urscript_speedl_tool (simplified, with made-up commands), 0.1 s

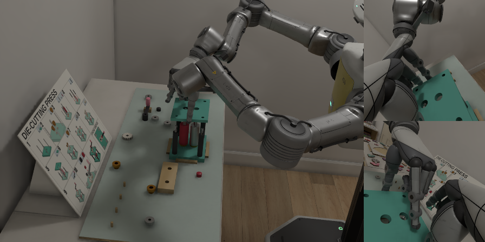R 39 770 1435, -9 95 -29, -76 -26 -60, 72, tips 9 -10 133, 16 109 135, 7 47 80, -11 44 72. L 68 765 1377, 5 97 26, 6 25 -97, 74, tips 8 12 132, 16 -109 135, 6 -47 80, -11 -44 72. Base. Camera 958, 3 51 86, 100 -5 0

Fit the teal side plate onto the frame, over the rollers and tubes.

right: speedl(in_tool([-0.004, -0.015, 0.048, 0.00, 0.00, 0.00]), a=5)
right: rq_move(116)
right: set_thumb([0.000, 0.000, 0.000])
right: set_index([0.000, 0.000, 0.000])
right: set_middle([0.000, 0.000, 0.000])
right: set_ring([0.000, 0.000, 0.000])
left: speedl(in_tool([0.005, 0.012, 0.050, 0.00, 0.00, 0.00]), a=5)
left: rq_move(109)
left: set_thumb([0.000, 0.000, 0.000])
left: set_index([0.000, 0.000, 0.000])
left: set_middle([0.000, 0.000, 0.000])
left: set_ring([0.000, 0.000, 0.000])
set_base([0.000, 0.000, 0.00])
